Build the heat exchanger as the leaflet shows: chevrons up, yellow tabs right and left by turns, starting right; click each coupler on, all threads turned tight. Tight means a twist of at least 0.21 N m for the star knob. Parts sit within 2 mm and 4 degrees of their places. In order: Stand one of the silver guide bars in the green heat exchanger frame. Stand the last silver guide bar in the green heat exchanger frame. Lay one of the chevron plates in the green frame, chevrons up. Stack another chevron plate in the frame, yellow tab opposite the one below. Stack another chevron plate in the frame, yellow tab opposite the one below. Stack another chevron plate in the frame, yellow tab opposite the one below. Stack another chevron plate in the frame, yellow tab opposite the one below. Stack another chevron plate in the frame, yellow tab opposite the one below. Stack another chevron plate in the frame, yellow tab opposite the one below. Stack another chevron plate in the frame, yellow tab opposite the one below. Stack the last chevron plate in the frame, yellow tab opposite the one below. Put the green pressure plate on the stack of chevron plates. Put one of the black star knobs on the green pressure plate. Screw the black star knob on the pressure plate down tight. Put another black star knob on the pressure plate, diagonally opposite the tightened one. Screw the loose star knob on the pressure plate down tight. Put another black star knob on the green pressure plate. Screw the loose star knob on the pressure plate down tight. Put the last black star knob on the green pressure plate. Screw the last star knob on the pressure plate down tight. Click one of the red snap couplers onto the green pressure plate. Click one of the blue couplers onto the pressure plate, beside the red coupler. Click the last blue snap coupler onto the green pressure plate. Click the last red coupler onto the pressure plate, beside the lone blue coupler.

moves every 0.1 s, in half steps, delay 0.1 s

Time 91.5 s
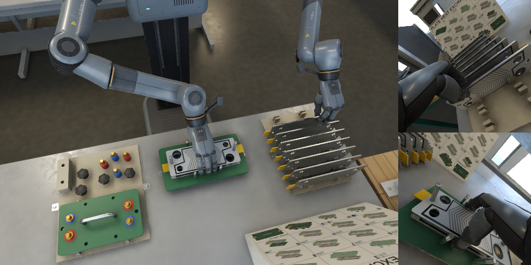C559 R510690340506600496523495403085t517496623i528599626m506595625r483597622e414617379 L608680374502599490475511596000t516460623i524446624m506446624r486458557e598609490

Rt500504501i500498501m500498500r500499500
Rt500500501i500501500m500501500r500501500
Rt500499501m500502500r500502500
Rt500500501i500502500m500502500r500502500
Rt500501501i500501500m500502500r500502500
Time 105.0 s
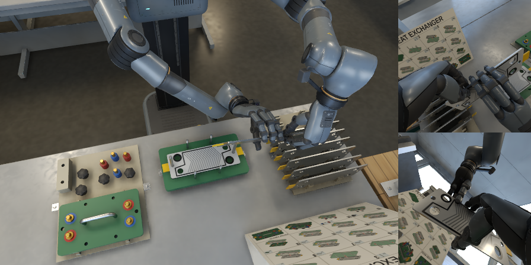C559 R549650333524528407522405477083t517498624i528599624m506595625r483598621e453618387 L561643334467589532492463593000t517460623i524445624m506447624r486458557e582610429

Lt501500500i500501500m500501500
Lt500501500i500499500m500499500
Lt500501500i500498500m500498500
Lt500501500i500498500m500498500
Lt500502500i500498500m500497500
R500498500 Lt500506500i501494500m500493500r500501504
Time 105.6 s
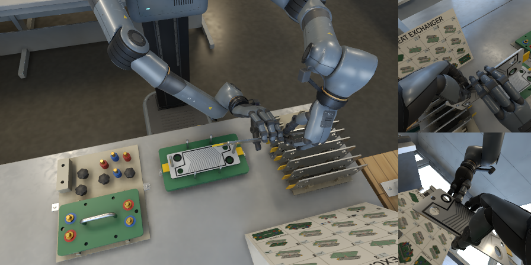C559 R549650333524528407522405477083t517497624i528599625m506595625r483597621e453618387 L561642333466589532492463593004t517463624i524442625m506444624r486458557e582610429

Lr500501505
Lr500501505
Lt500502500r500501505
Lr500501505
hold
